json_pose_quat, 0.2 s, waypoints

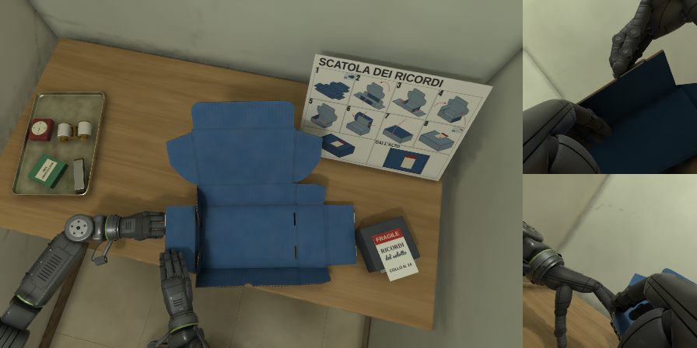R 492 22 881, 50 48 -72, 68 29 67, 81, tips 13 -11 103, 17 89 104, 5 91 105, -10 90 102, -24 88 86. L 585 66 848, 22 -68 -70, -23 66 -71, 75, tips 12 4 104, 17 -83 105, 6 -83 105, -11 -83 103, -23 -82 89. Base. Camera 495 -219 1769, 32 10 -94, 27 -96 -1
{"right": {"position": [0.492, 0.022, 0.881], "rotation": [0.102, 0.475, 0.797, 0.359], "gripper": 0.081, "thumb": [0.013, -0.011, 0.103], "index": [0.017, 0.089, 0.104], "middle": [0.005, 0.091, 0.105], "ring": [-0.010, 0.090, 0.102], "little": [-0.024, 0.088, 0.086]}, "left": {"position": [0.585, 0.066, 0.848], "rotation": [0.058, -0.153, 0.910, -0.381], "gripper": 0.075, "thumb": [0.012, 0.004, 0.104], "index": [0.017, -0.083, 0.105], "middle": [0.006, -0.083, 0.105], "ring": [-0.011, -0.083, 0.103], "little": [-0.023, -0.082, 0.089]}, "base": [0.000, 0.000, 0.000]}

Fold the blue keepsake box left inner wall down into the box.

{"right": {"position": [0.492, 0.024, 0.873], "rotation": [0.091, 0.477, 0.803, 0.346], "gripper": 0.072, "thumb": [0.012, -0.010, 0.103], "index": [0.016, 0.090, 0.104], "middle": [0.005, 0.060, 0.105], "ring": [-0.010, 0.089, 0.102]}, "left": {"position": [0.586, 0.065, 0.852], "rotation": [0.061, -0.150, 0.911, -0.379], "gripper": 0.080, "index": [0.017, -0.084, 0.105], "middle": [0.006, -0.093, 0.102], "ring": [-0.011, -0.083, 0.102], "little": [-0.023, -0.083, 0.088]}}
